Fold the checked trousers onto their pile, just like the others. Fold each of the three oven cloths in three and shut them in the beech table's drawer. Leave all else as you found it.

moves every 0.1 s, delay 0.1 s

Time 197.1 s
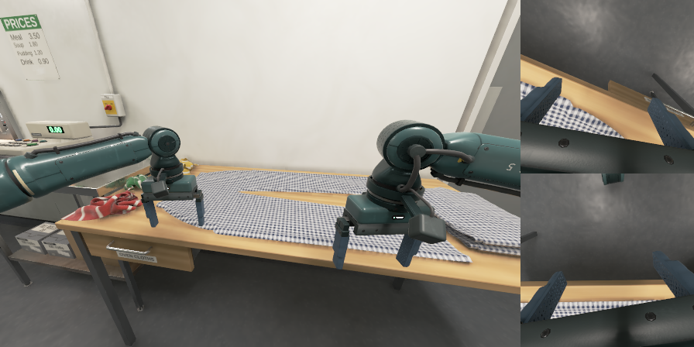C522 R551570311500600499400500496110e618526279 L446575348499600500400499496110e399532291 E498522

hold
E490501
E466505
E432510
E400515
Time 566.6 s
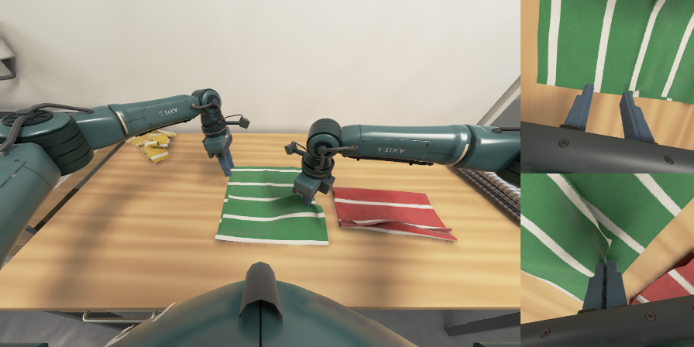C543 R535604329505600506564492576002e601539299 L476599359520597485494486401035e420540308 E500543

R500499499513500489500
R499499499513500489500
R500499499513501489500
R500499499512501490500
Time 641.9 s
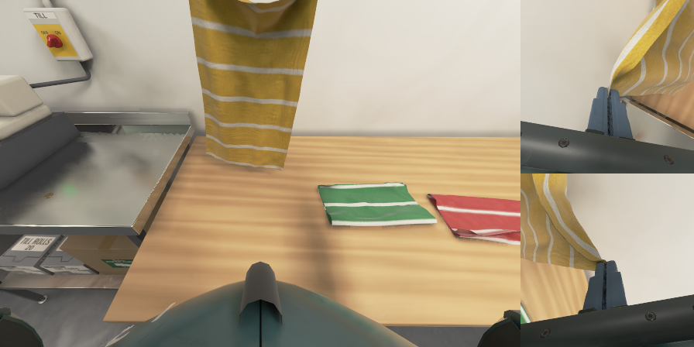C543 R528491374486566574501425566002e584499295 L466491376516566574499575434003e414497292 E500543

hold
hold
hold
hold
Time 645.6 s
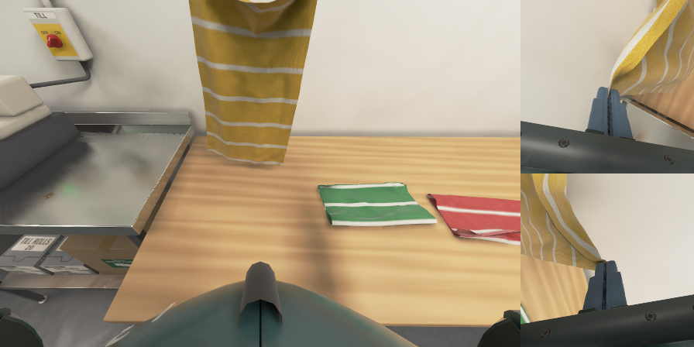C543 R528491374486565574501425566002e584499295 L466491377515565574499575434003e414497292 E500543

R502499502 L499501502
R502499503501500500500 L498501502
R503499503 L498501502
R503499504 L498502503501500500500
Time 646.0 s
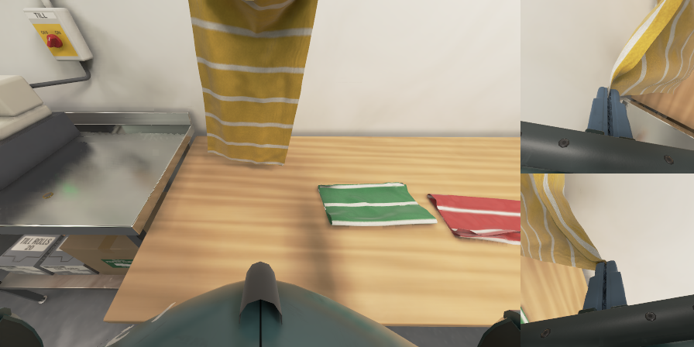C543 R529491374486565575501425566002e584499295 L465491377515566574499575434003e414497292 E500543

R503499504 L498502503
R502499503501499500500 L498501503
R502498503 L498501503501500500500
R503498503501500500500 L499501503
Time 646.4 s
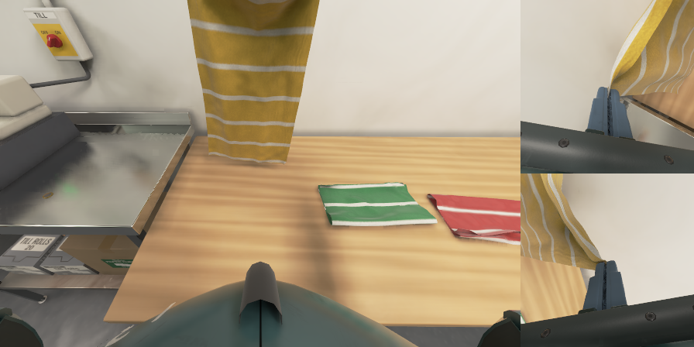C543 R530490376485564575500424565002e584499295 L465492378515565574500575434003e413497292 E500543

R502499504 L498501503
R503499504 L498501502
R503499504501500500500 L499501502501500500500
R502499503 L498501502
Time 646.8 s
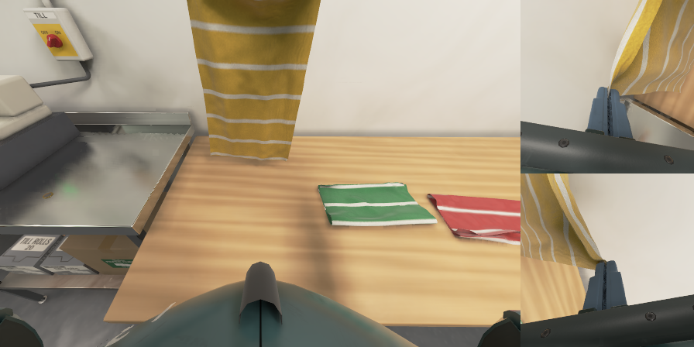C543 R531490378485564576500424565002e584499296 L464492380515564575500576435003e413498292 E500543

R502499503 L498501503
R502499503501500500500 L498502503501500500500
R503498504 L499502503
L499501502
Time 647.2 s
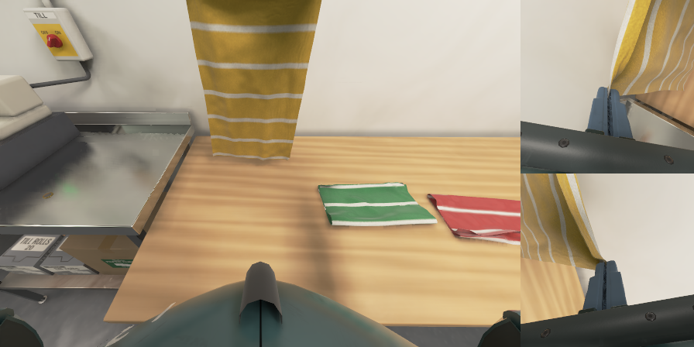C543 R532489379485563576500423564002e584499296 L463493381515563576500577436003e413499292 E500543

R501499501
hold
hold
hold
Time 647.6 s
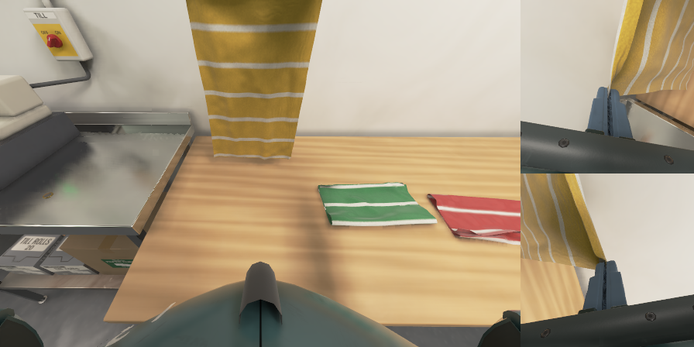C543 R532489379485563576500423564002e583499296 L463493381515563576500577436003e412499292 E500543

hold
hold
hold
hold
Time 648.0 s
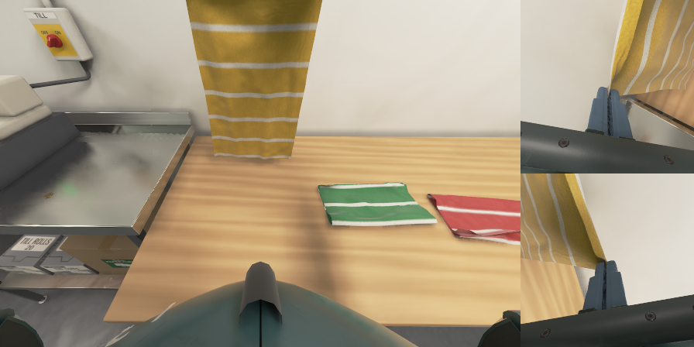C543 R532489379485563576500423564002e583499296 L463493381515563576500577436003e412499292 E500543

hold
hold
hold
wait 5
R500507509 L500505509501500500500
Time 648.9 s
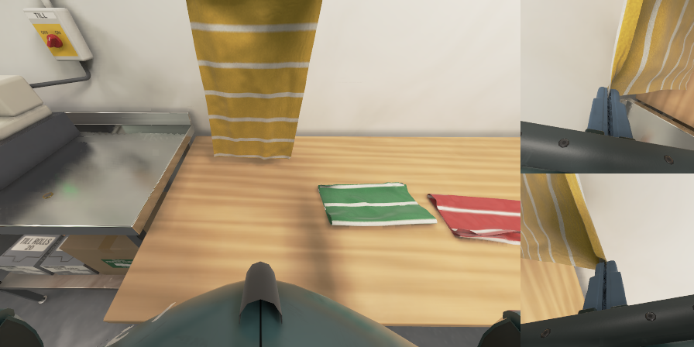C543 R533489379485563576500423564002e584499296 L463493381515563576500577436003e412499292 E500543

R499514517501500500500 L499511517
R499524516 L499521516501500500500
R500530506500501500500 L500528506
R500533491498501500500 L500532491499500500500
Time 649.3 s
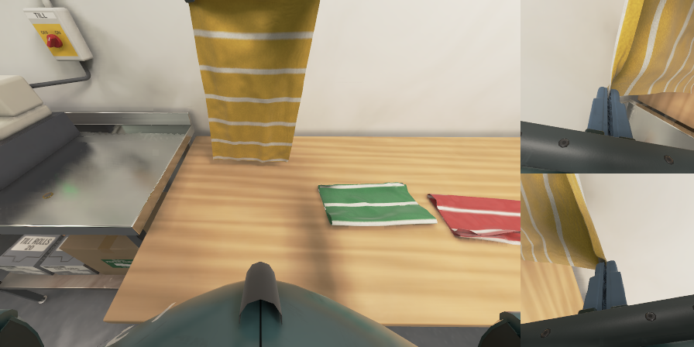C544 R532495384485562577500422563002e583502297 L463498386515563576500577437003e413501294 E500543

R500534480496500500500 L499534479496500500500
R500532473494500500500 L499533473493500500500e480506491
R500529471492500500500 L499529470492500501500
R500525468492500500500 L499524467491500501500
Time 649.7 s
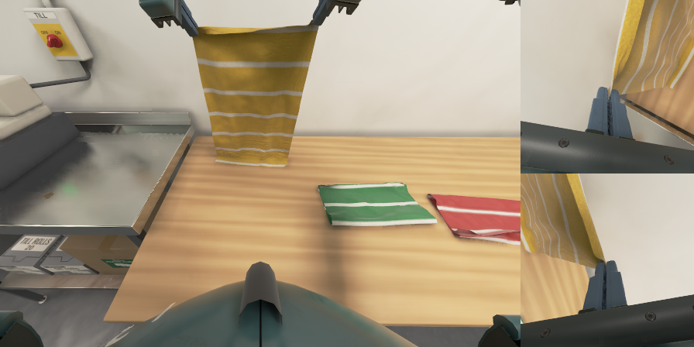C543 R532509377486566573501426567002e592509297 L463512379515566573500574433003e404506292 E500543

R500525465492500500500e516504492 L499524466491500500500
R500524463491500500500e516503491 L499524464491500500500
R500523464491500500500 L499523464491500500500
R500524465491500500500 L500523465491500500500
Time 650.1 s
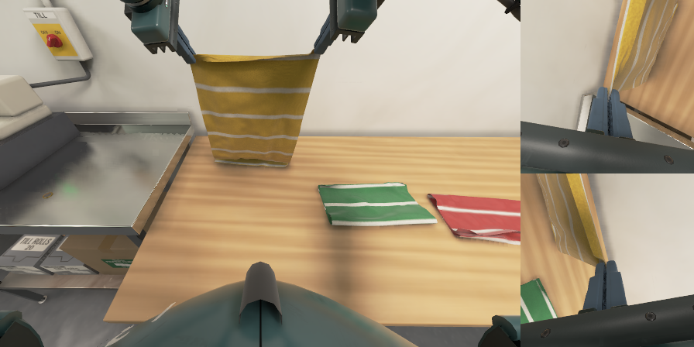C543 R532520363486575565501434576002e599511294 L462523365515575565500565424002e397508288 E500543

R500526465490500500500 L500525465490500500500
R500526466490500500500 L499525466490500500500
R499526466490500500500 L499525465490500500500
R499526465490500500500 L499525465490500501500
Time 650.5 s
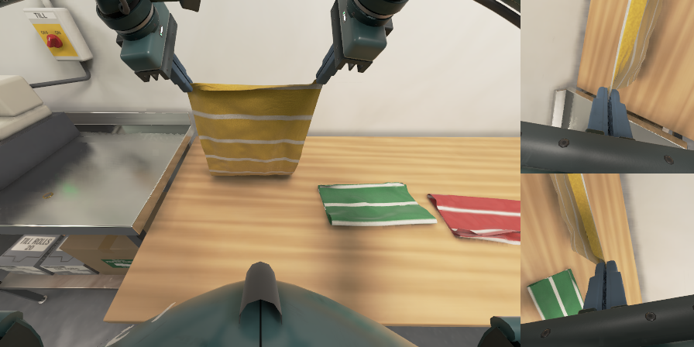C543 R532531348486583554501445584002e604514292 L462533350515583554500555416002e392511285 E500543

R500525466490500500500 L499525466490500501500
R500525466490500500500 L500525466490500500500e492504493
R500526467490500500500 L500525467490500500500
R500527467490500500500 L499525467490500500500
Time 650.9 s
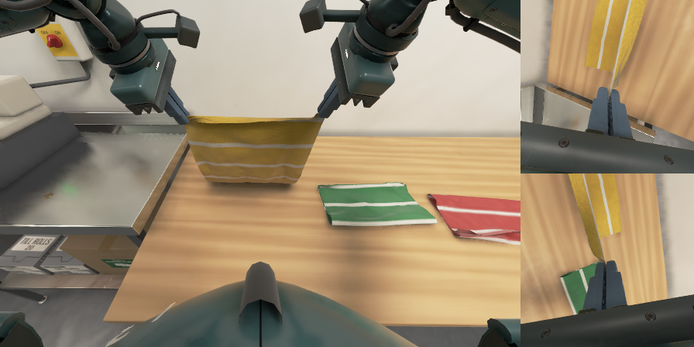C543 R532542333485589542501457590002e608517290 L462544335515590542500543410002e388514282 E500543

R500527467490500500500e508506495 L499526467490500500500
R500528467489500500500 L499527468489500500500
R500527467488500500500 L499527468488500500500
R500529468487500500500 L500527468487500500500
